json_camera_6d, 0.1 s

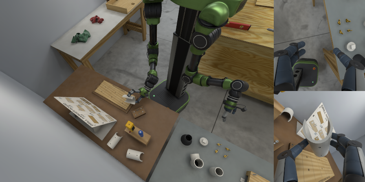R -48 62 1042, -87 44 -23, -29 -83 -48, 54, tips 0 -36 145, 12 36 147, -12 35 147. L 637 173 914, 29 73 61, -77 56 -30, 76, tips 0 47 146, 12 -46 147, -12 -46 147. Base. Camera 1907, -11 -50 -86
{"right": {"position": [-0.048, 0.062, 1.042], "rotation": [0.400, 0.350, -0.847, -0.293, -0.827, -0.480], "gripper": 0.054, "thumb": [0.000, -0.036, 0.145], "index": [0.012, 0.036, 0.147], "middle": [-0.012, 0.035, 0.147]}, "left": {"position": [0.637, 0.173, 0.914], "rotation": [0.565, 0.385, -0.730, -0.771, 0.561, -0.301], "gripper": 0.076, "thumb": [0.000, 0.047, 0.146], "index": [0.012, -0.046, 0.147], "middle": [-0.012, -0.046, 0.147]}, "base": [0.000, 0.000, 0.000]}

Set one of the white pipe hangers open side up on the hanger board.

{"right": {"position": [-0.062, 0.051, 1.056], "rotation": [0.115, 0.203, -0.972, -0.311, -0.922, -0.229], "gripper": 0.039, "thumb": [0.000, -0.024, 0.143], "index": [0.012, 0.025, 0.145], "middle": [-0.012, 0.026, 0.145]}, "left": {"position": [0.637, 0.173, 0.914], "rotation": [0.564, 0.384, -0.731, -0.771, 0.561, -0.300], "gripper": 0.076, "thumb": [0.000, 0.047, 0.146], "index": [0.012, -0.046, 0.147], "middle": [-0.012, -0.046, 0.147]}, "base": [0.000, 0.000, 0.000]}
